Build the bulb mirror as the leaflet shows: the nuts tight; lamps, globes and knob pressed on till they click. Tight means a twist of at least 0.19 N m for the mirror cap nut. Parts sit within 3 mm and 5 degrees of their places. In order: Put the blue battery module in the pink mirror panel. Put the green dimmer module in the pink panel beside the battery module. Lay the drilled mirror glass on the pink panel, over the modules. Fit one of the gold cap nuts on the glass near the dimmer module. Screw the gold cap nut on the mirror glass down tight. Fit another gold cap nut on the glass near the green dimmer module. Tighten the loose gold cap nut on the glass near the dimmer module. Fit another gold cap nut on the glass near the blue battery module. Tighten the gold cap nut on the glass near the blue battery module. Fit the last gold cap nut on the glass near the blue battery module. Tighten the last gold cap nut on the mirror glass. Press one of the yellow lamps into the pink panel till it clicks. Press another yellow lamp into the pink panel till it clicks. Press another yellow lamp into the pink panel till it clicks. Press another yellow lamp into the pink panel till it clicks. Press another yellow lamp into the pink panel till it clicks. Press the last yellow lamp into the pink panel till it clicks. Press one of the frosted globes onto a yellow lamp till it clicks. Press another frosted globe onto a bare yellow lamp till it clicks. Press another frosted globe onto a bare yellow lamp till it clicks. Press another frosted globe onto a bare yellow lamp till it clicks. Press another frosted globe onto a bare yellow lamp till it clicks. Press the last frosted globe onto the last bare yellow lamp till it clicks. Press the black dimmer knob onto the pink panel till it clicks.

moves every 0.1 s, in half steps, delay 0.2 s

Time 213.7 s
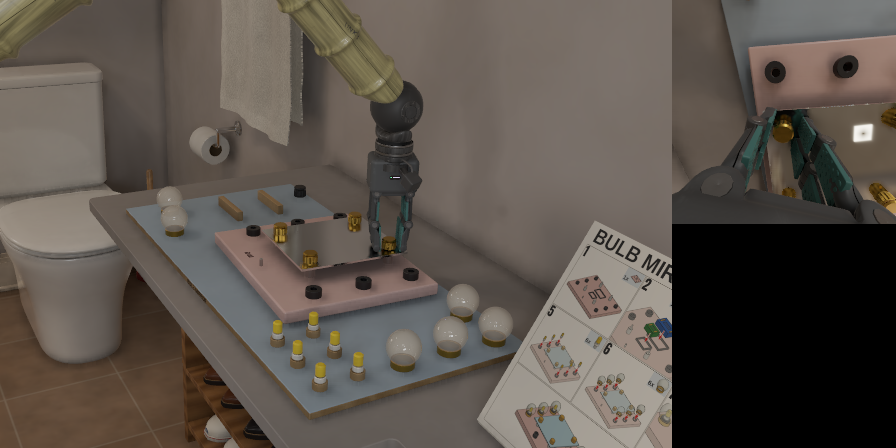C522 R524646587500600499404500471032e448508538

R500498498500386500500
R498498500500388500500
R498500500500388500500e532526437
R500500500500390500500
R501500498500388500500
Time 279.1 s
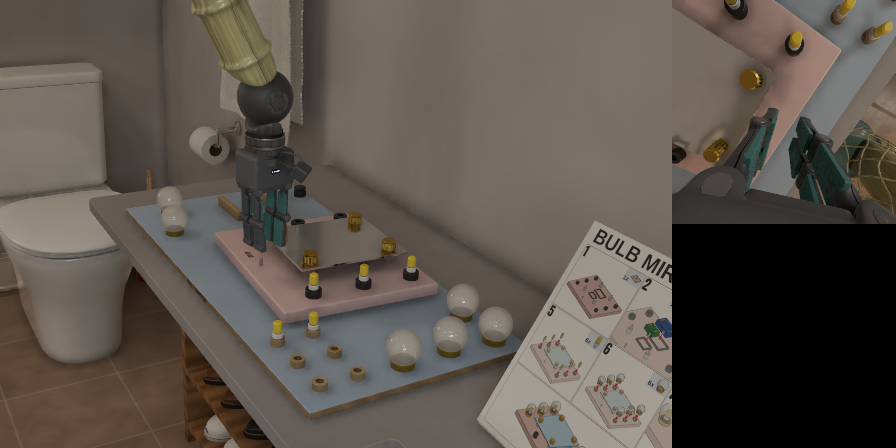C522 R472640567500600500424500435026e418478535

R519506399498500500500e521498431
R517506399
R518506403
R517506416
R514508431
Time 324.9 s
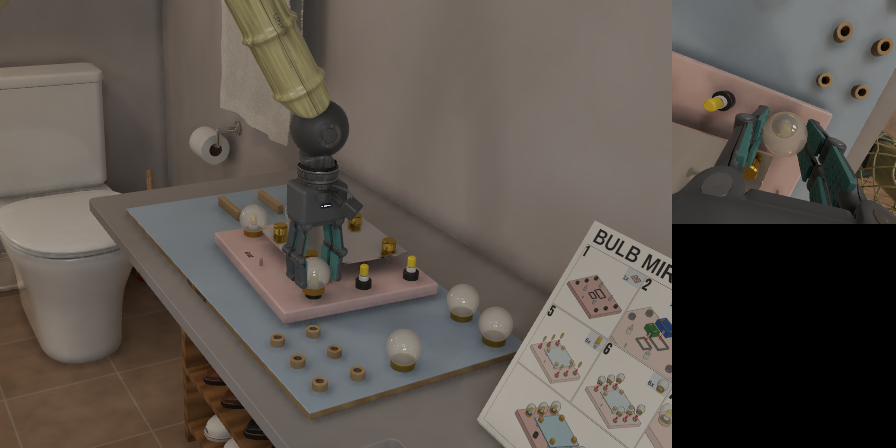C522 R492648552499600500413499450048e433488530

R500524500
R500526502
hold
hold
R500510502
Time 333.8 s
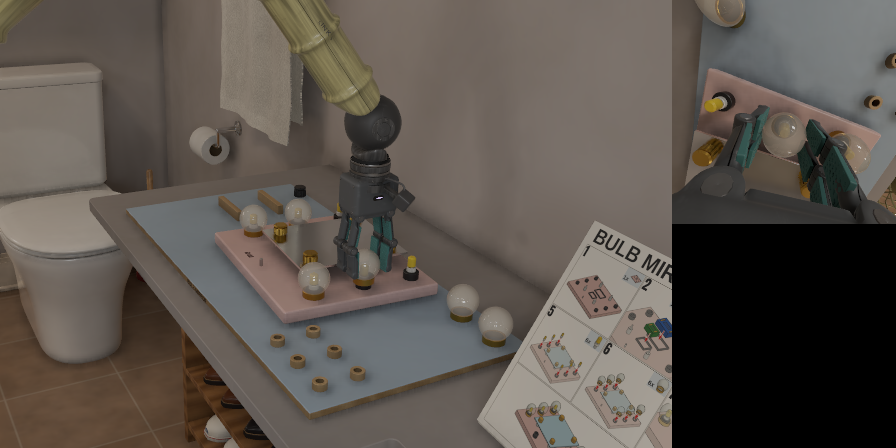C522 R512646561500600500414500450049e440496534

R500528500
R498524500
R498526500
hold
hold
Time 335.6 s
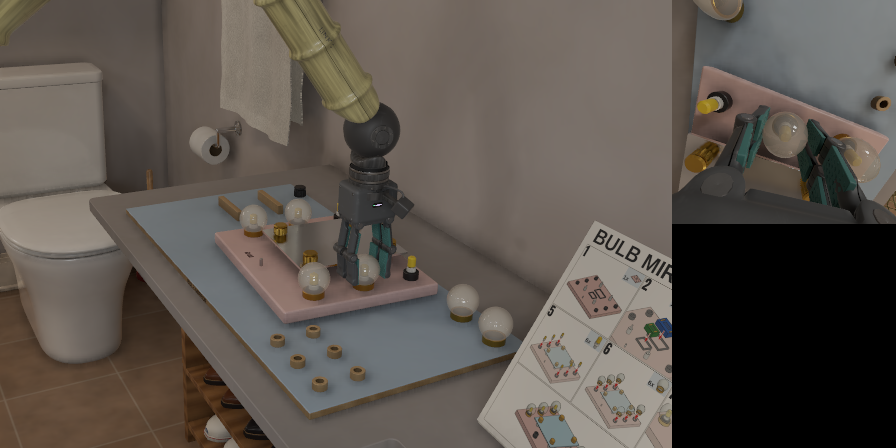C522 R512649562500600500414500449048e441498535

R499488502500500500504
R500468502e489484486
R509452494
R525446484
R544456471
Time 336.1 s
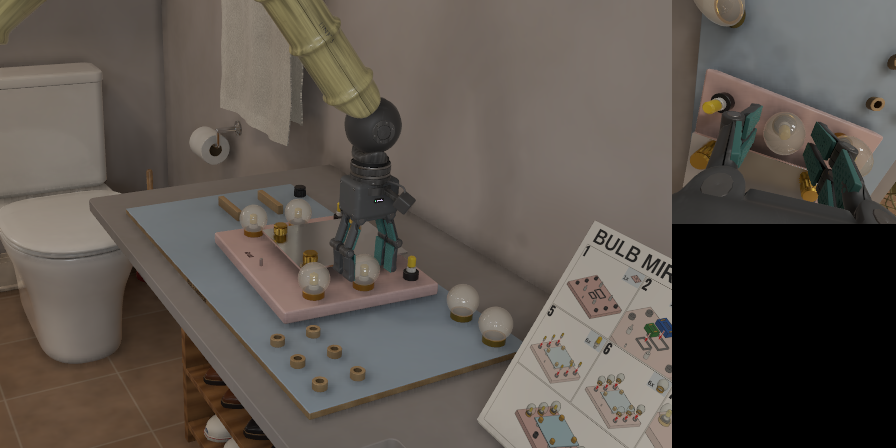C522 R513644561500600500414500449066e439495532

R568478457
R582494448
R588504446
R587506444e546544462
R587504444e546546462
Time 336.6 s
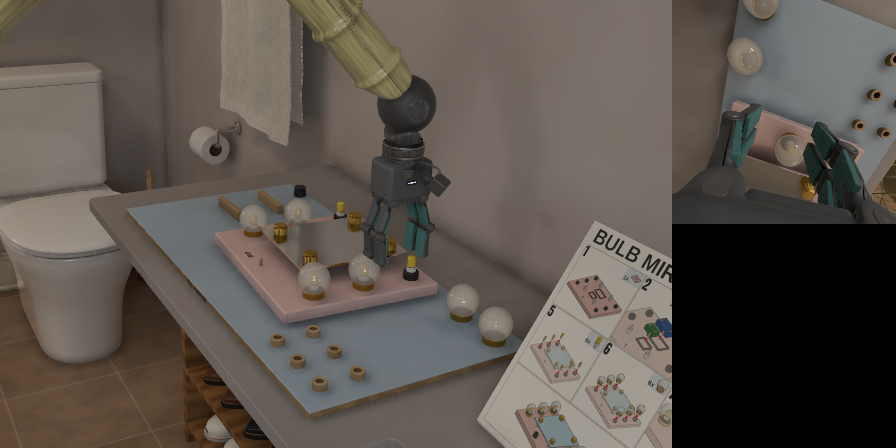C522 R529637551499600500414499449066e445499524

R587504442e543548465
R585506445e542552469
R580506448e539552472
R568506457e534548478
R546510470e523538486
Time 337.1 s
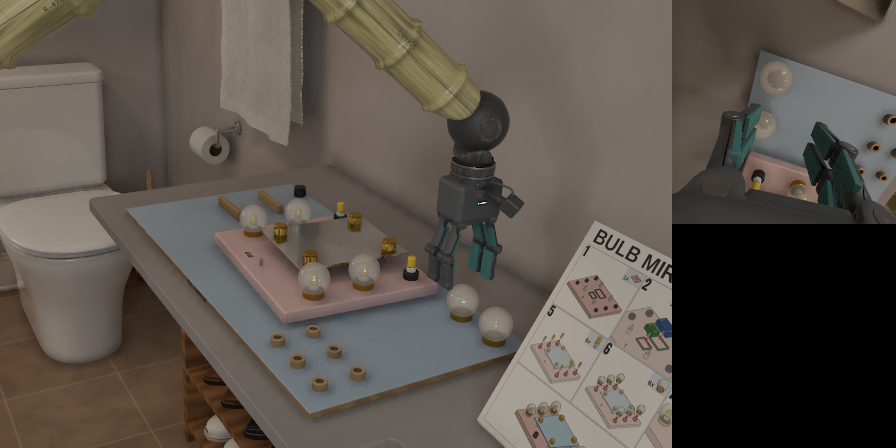C522 R552639536499600500414499449066e457513515

R525516486e516528496
R509518494e508516500
Re502504501
hold
hold
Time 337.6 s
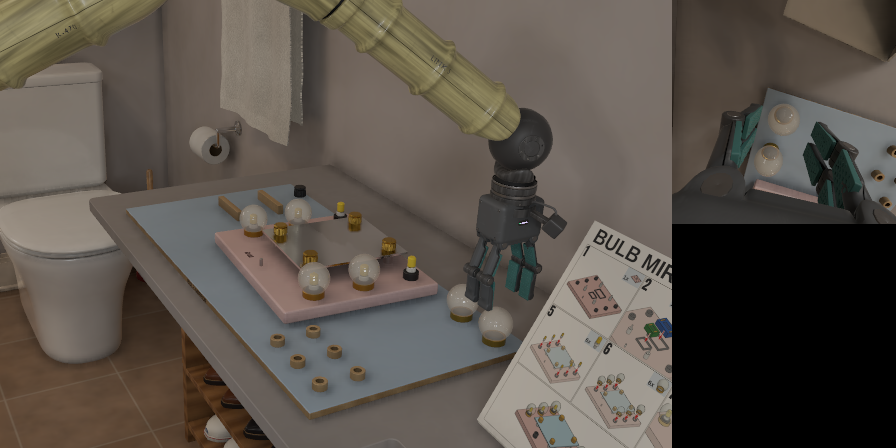C522 R561642530499600500414499449066e461520513

R499498504
hold
hold
hold
hold
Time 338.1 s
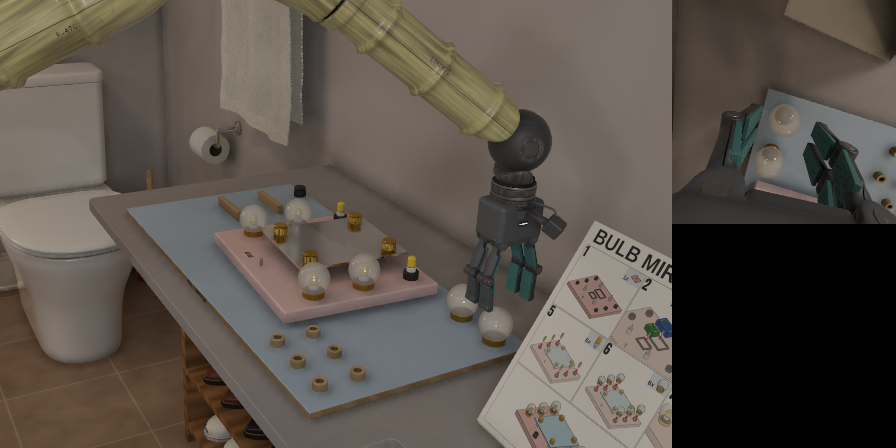C522 R561642531500600500414499449066e461520514

R498514500
R498530500
R500544502
R500544502
R499538502
R499524502
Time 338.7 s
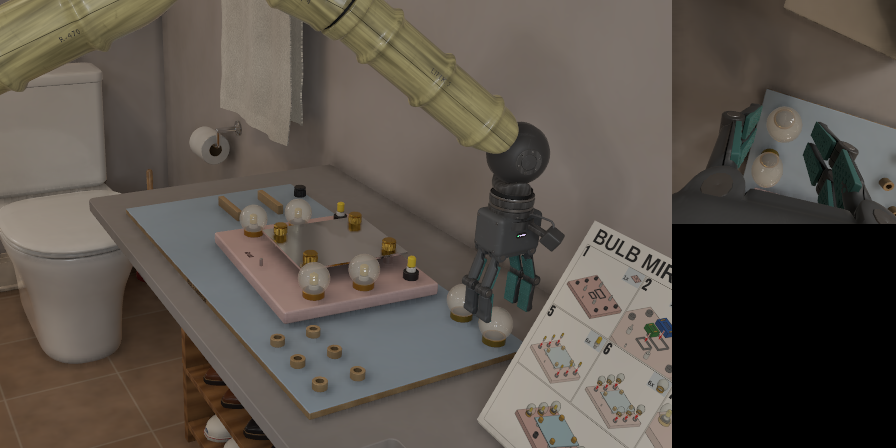C522 R562649531500600499414499449066e464524515

R499512502
R498504500
hold
R498498500498500500474
hold
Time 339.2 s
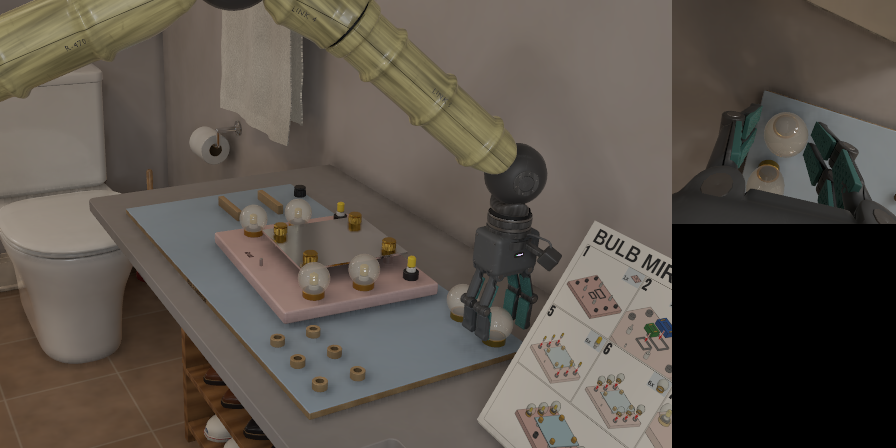C522 R562654531500600500414499449066e465526515

hold
R500498500
R500494500
R498476500500500500492
R497454503e487472489
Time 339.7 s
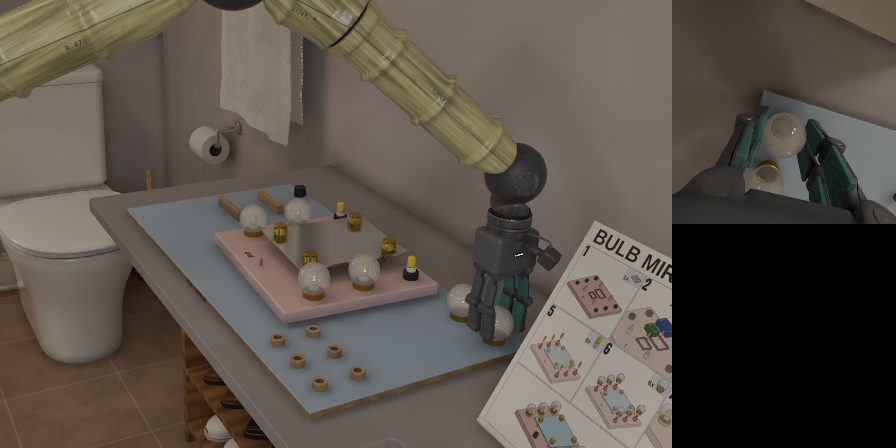C522 R562654531499600499414499449047e465527516

R493430506
R489418513
R477420532500500500500
R461434552
R450456567
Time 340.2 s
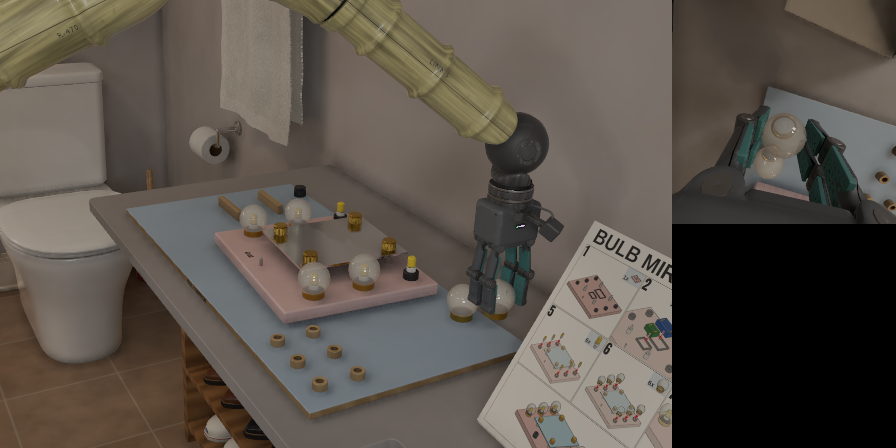C522 R561641532500600499414499449047e461518514

R444474577
R441488580
R441490582e467470543
R441492582e469474542
R443496581e469478544
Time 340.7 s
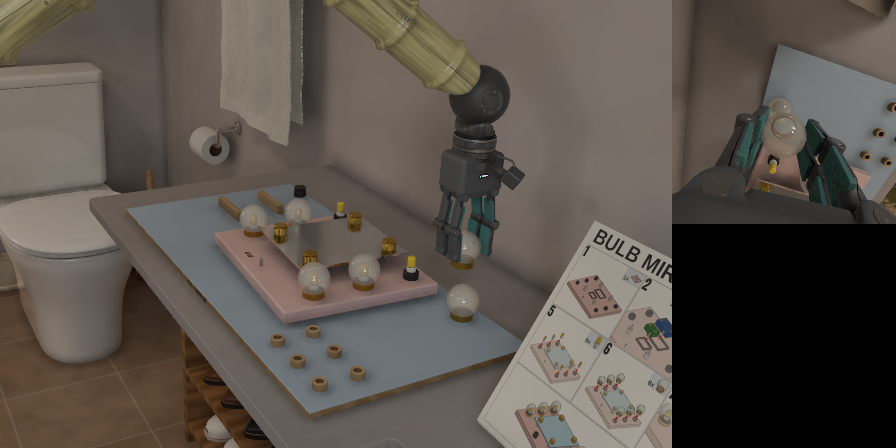C522 R546631552500600499414499450047e449504527

R453510569e479490540
R464526554
R477540532
R488546517
R494542508
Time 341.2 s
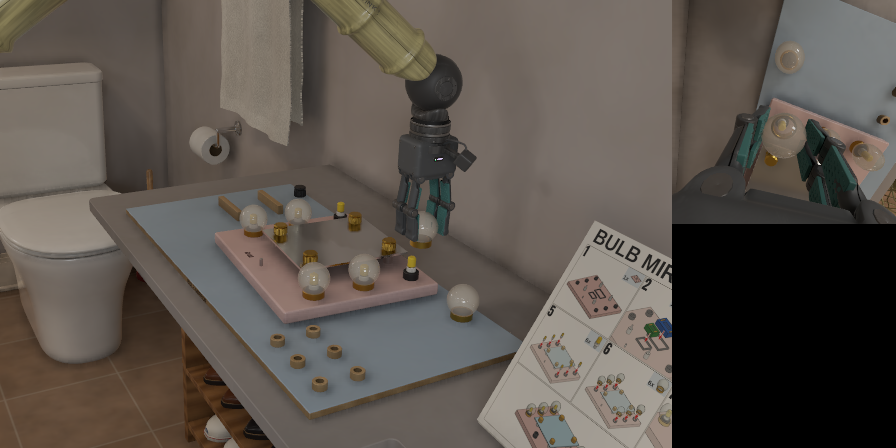C522 R534634570500600499414499450047e445503537

R497534503
R498518500
hold
hold
hold
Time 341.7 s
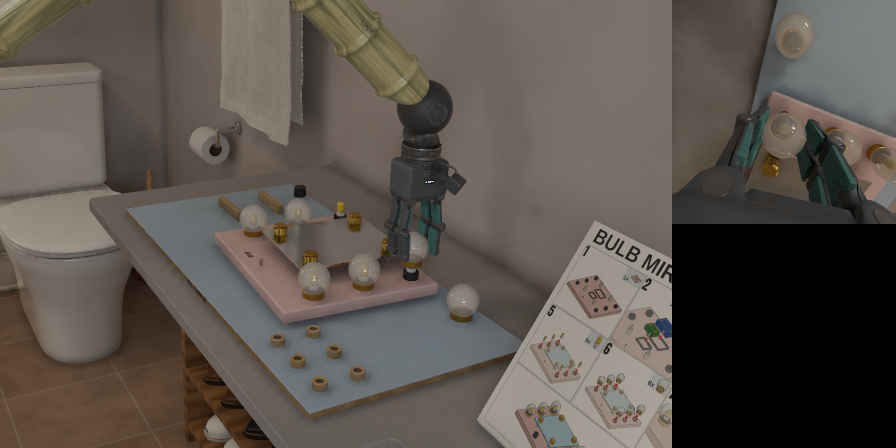C522 R533642571499600499414499449047e447507539

hold
hold
R500498500
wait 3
R498508500500500498500
R498516500499500496500
R499520502
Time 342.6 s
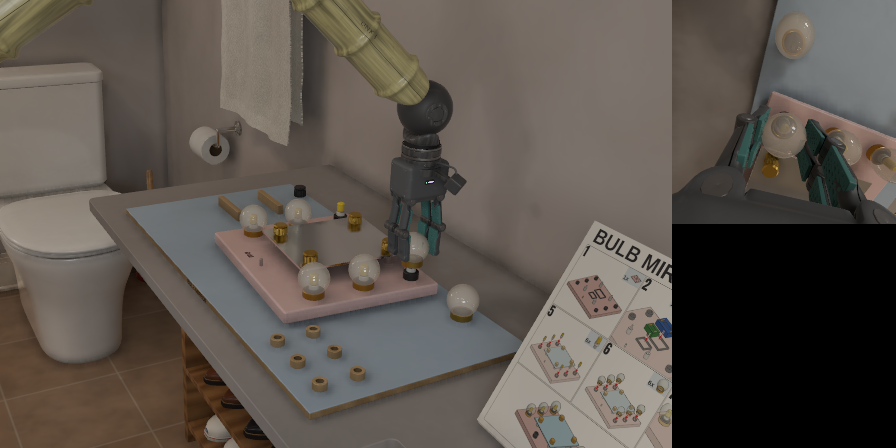C522 R533642571500600499414499449047e447507539

R499516502
R498508500
hold
hold
R500510500
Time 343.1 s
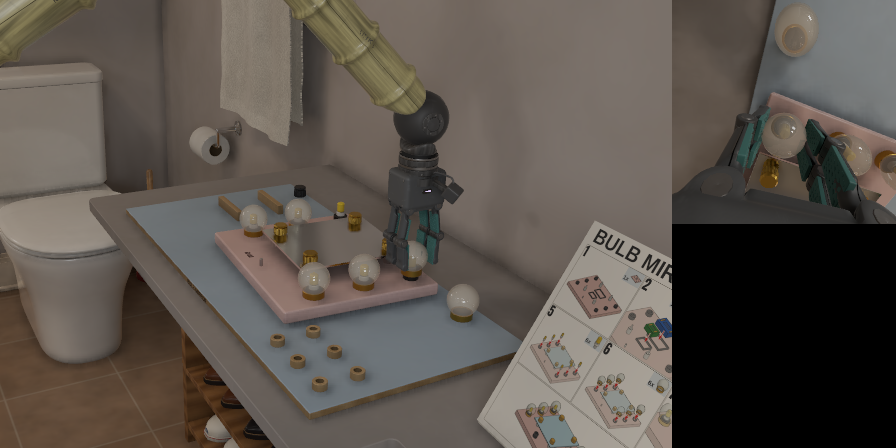C522 R533646571501600499414500449047e448508540

R500522500
R500528500
R498526500
R498528500
hold
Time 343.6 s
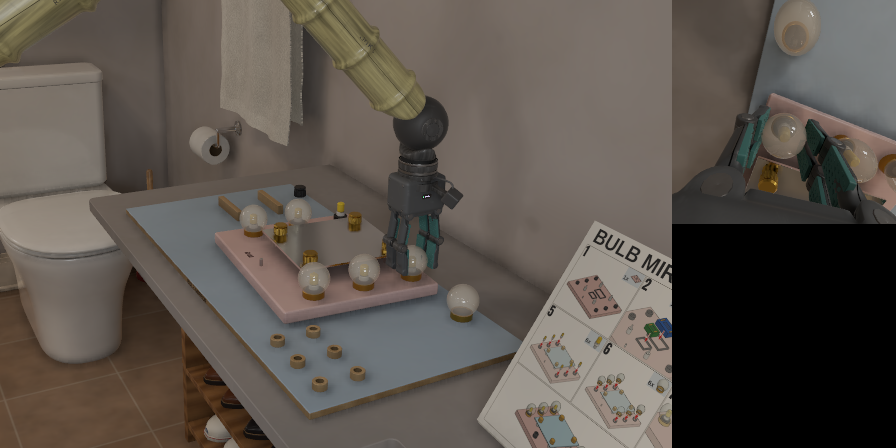C522 R533648571502600499414501449047e449510541

hold
R500512500
R500498500
R500496500
hold
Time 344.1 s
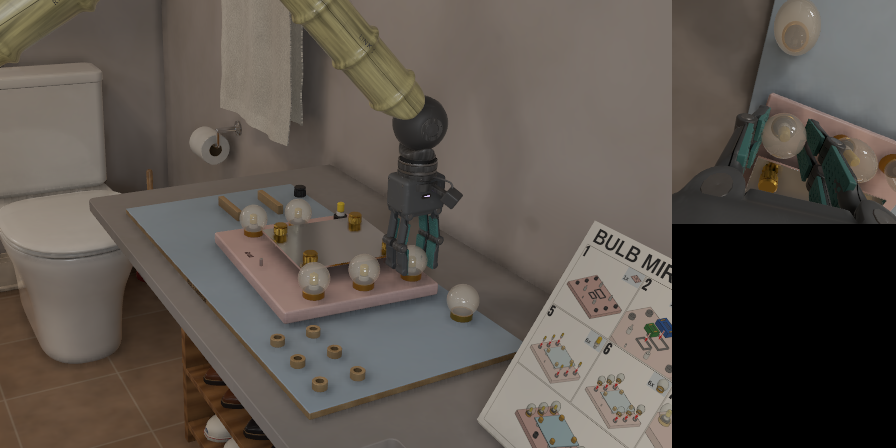C522 R533648571501600499414500449047e448510541

hold
R500498500
R500500498
R500508500
R500518500
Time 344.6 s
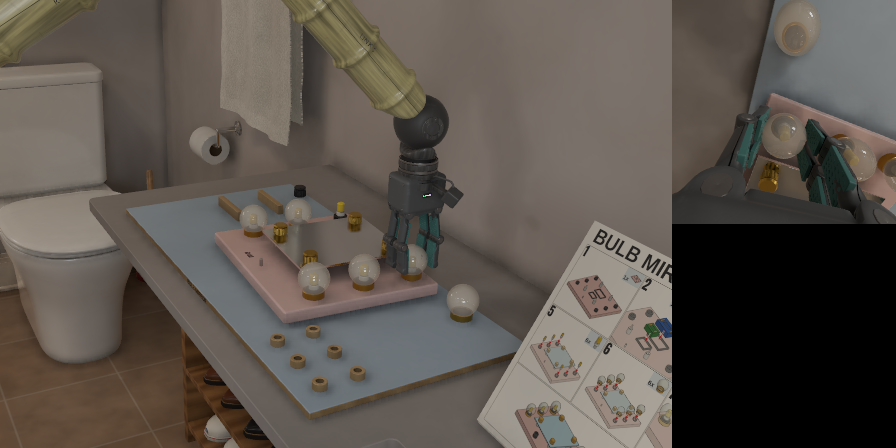C522 R533648571501600499414500449047e448509541

R498526500e510516500
R500534500e512518499
R499536502e511518502
hold
R500534500
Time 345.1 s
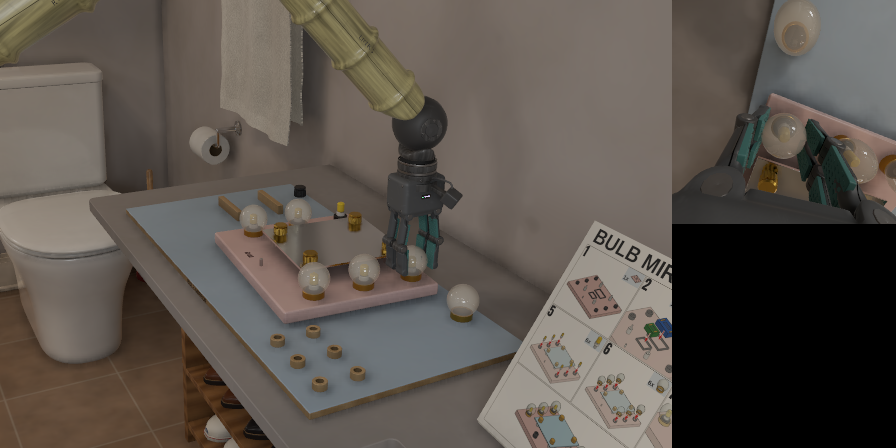C522 R533649571502600499414501449047e449510541

hold
R500530500
R500514500
R500498502
R500496502
hold
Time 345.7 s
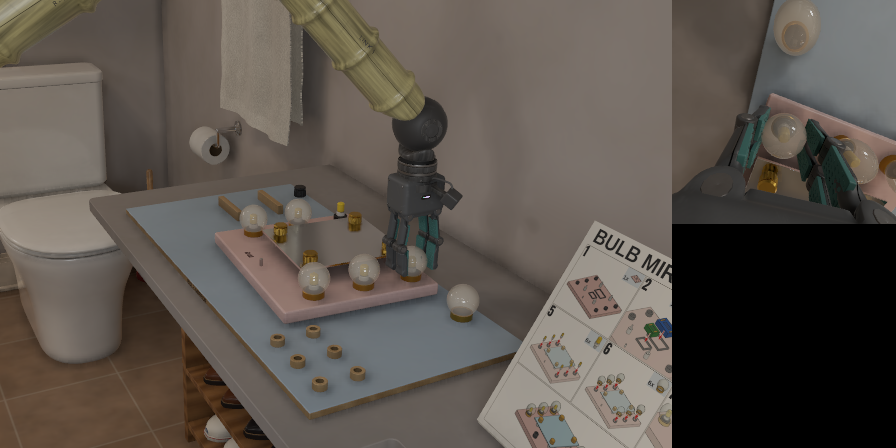C522 R533649571502600499414501449047e449510540

R500494500
hold
R500494500500500502515
hold
hold
hold
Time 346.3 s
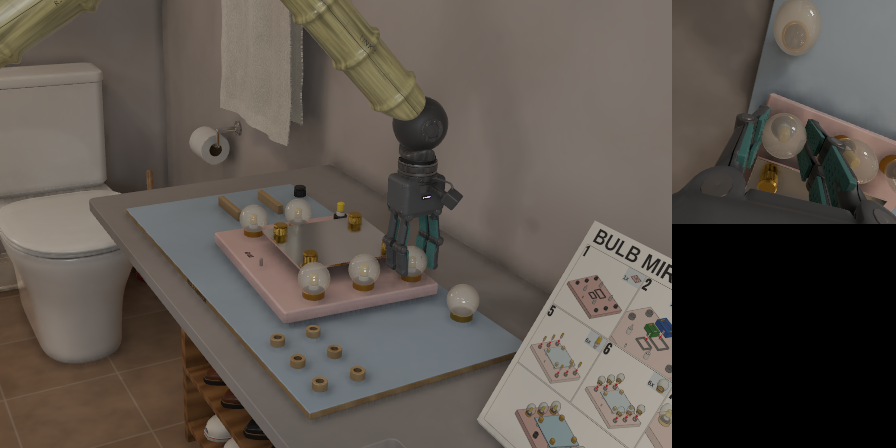C522 R533648571501600499414501449052e448509540

R500498500498500500504
R501480498
R504458493
R517448477
R534454461
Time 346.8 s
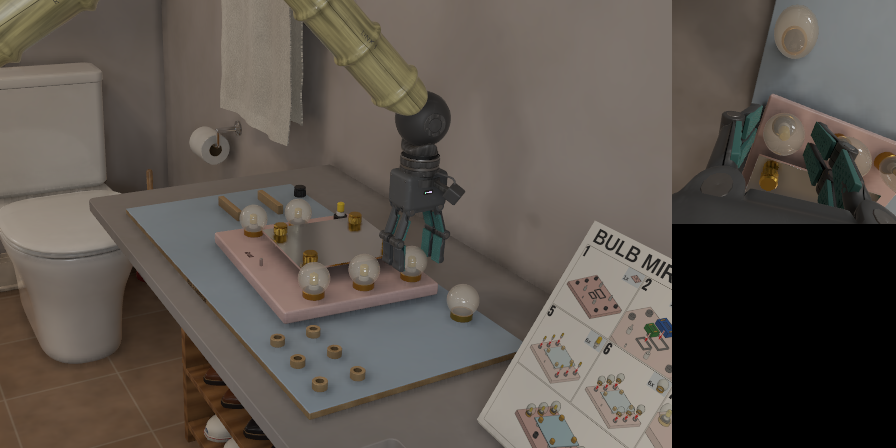C522 R533644570501600498414500449066e447507539

R554478440
R566498425502500501500
R563506427e540532445
R553508438e533530457
R532514463e524526478
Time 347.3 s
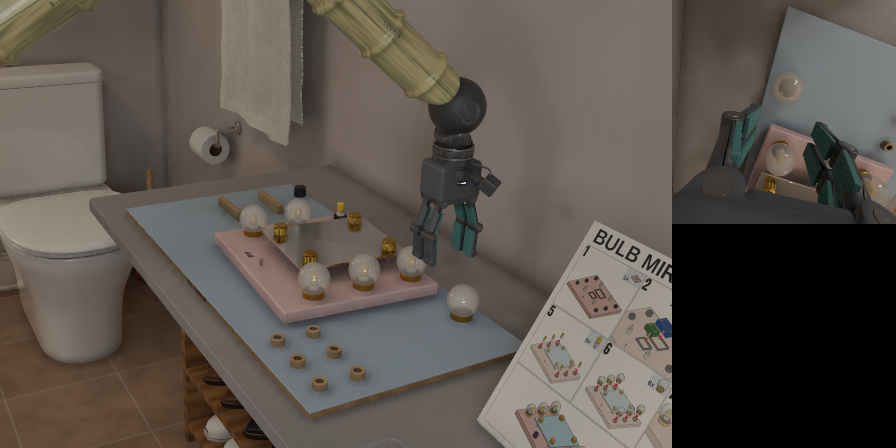C522 R547639555500600499414500449066e453510528

R514522482e514520490
R502518493
hold
R498496500500502500500
R498496500
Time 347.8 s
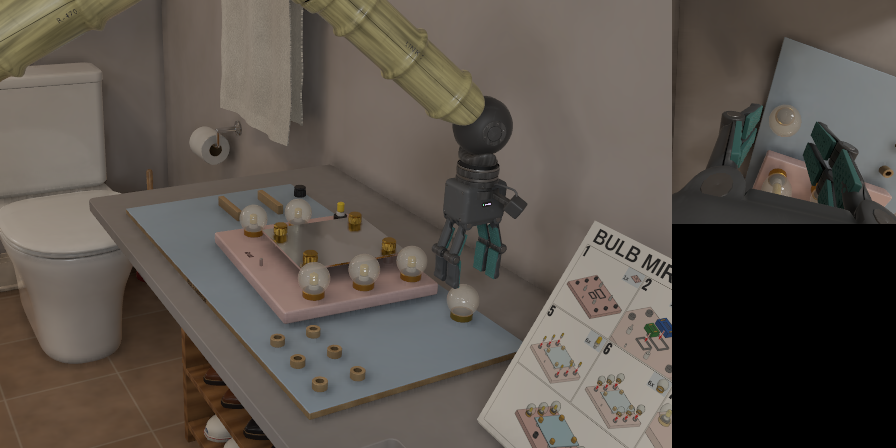C522 R552643549500600499414500449066e457515524

hold
R499500502
hold
R499498502
hold
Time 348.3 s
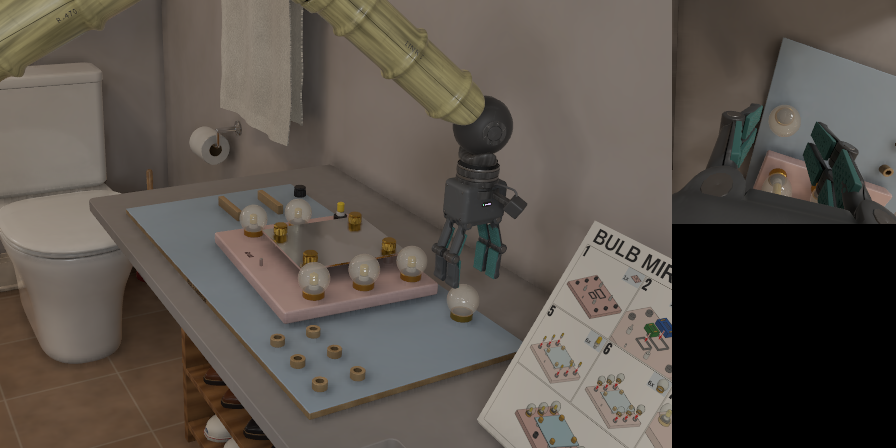C522 R552642549500600499413499450066e457515525

hold
R500514500
R498530500
R498544500
R498546500
R498538500
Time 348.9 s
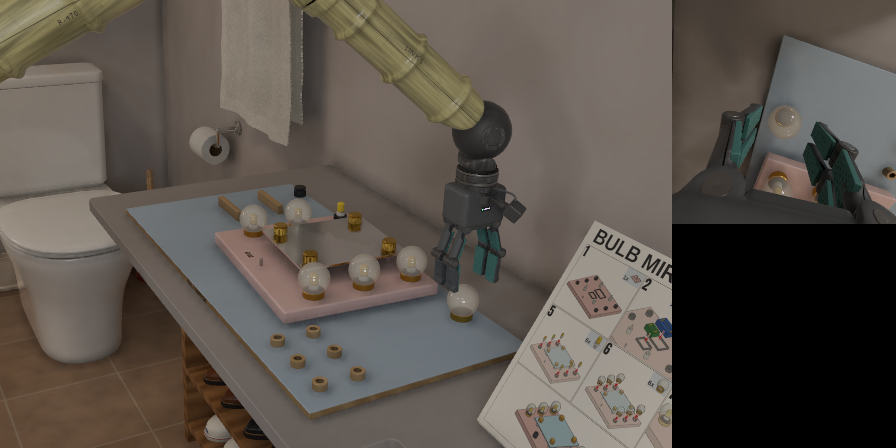C522 R552647549500600499413500450066e458518525

R499524502
R499512502
R498504500
R498500500
hold
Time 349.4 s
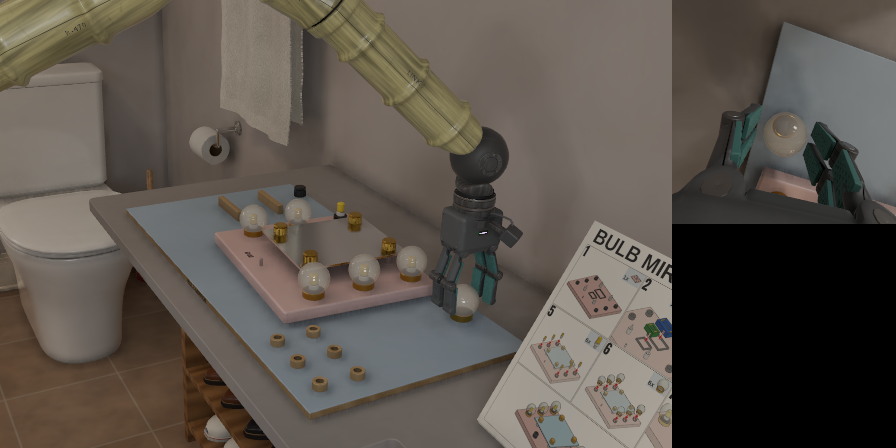C522 R552654549500600499413499450066e460521526

R499498502500498500474
hold
hold
hold
R500494500
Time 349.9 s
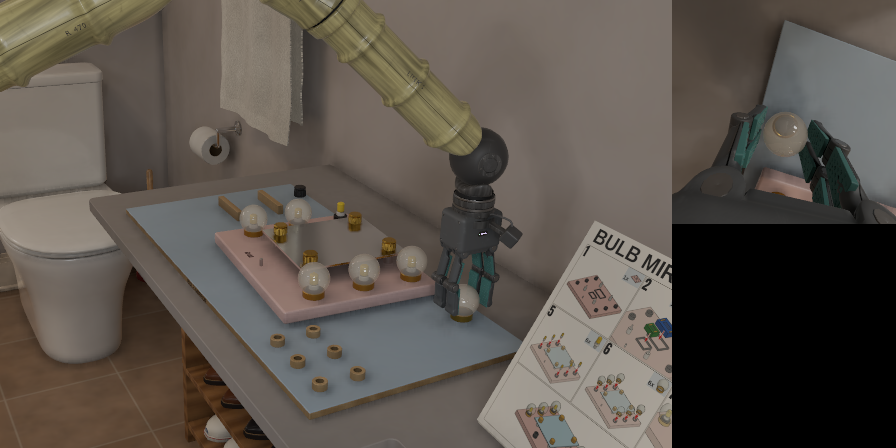C522 R552654549500600499414499449047e460521526

R500476500500500500492
R498452500
R495424503
R490408511
R482412529e467450508
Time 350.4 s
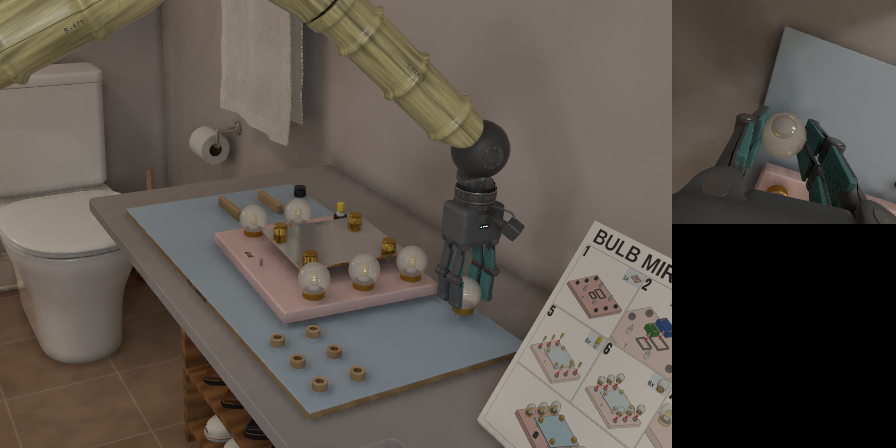C522 R552648549500600500414499449047e457516525

R471430550e466456520
R459458571e466466537
R450480584e466476549
R448492591e469482553
R446496593e469484553
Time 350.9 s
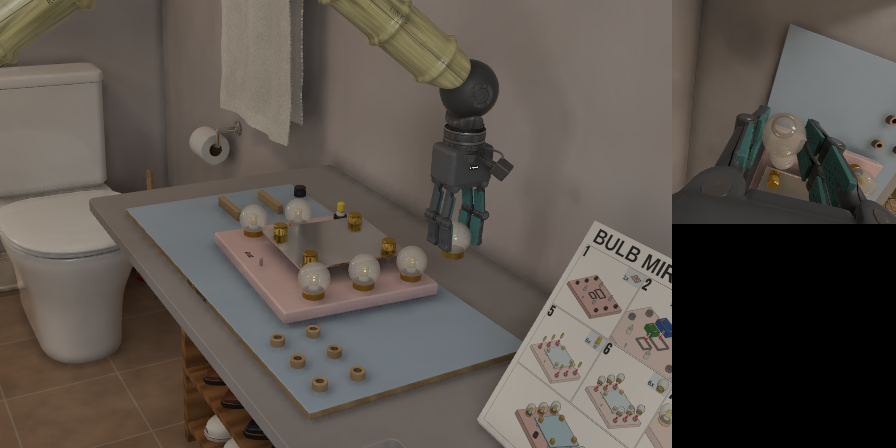C522 R546630559500600499414500449047e450506530

R446496591500500500500e469488553
R446498591e469492553
R447498595e468494555
R446498593e470496554
R446498591e467496553
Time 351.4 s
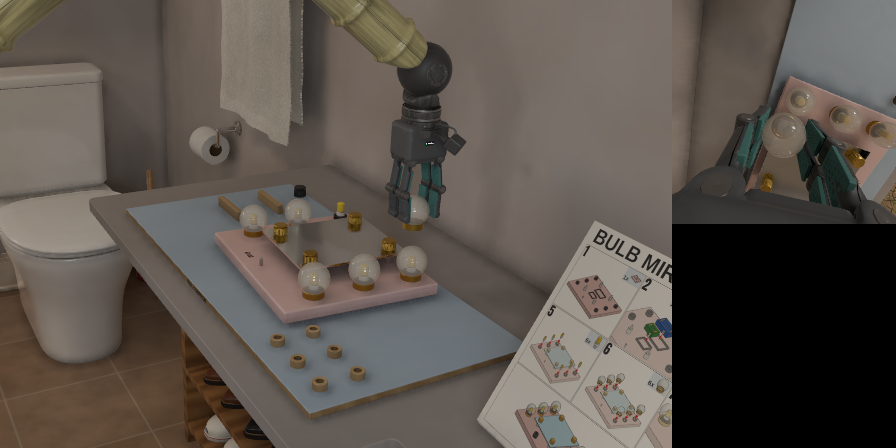C522 R530629586500600499414500449047e439502547

R446498591e467498553
R448498591e467500551
R448498591e467504551
R448498591e467506551
R449502586e469508551
